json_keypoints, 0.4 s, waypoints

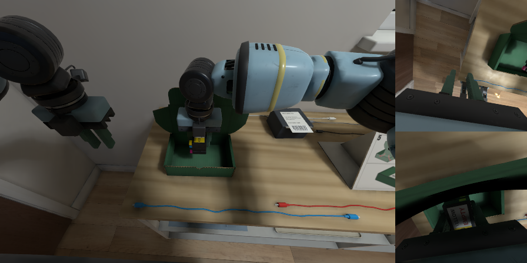R 497 8 100, 0 -1 -100, 0 -100 1, 42. L 426 246 176, 1 -1 -100, 3 -100 1, 26. Base. Camera 222 3 453, 67 3 -74, 4 -100 0
{"right": {"points": [496.9, 9.2, 220.3, 496.7, 38.7, 100.0, 496.6, -22.9, 100.7]}, "left": {"points": [425.7, 247.3, 296.3, 427.2, 223.3, 176.5, 425.6, 269.3, 176.1]}, "base": [0.0, 0.0, 0.000]}

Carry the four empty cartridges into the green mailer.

{"right": {"points": [498.6, 8.7, 203.6, 498.6, 32.7, 83.4, 498.6, -17.4, 83.8]}, "left": {"points": [425.6, 247.3, 296.4, 427.1, 223.2, 176.6, 425.6, 269.3, 176.2]}, "base": [0.0, 0.1, 0.000]}
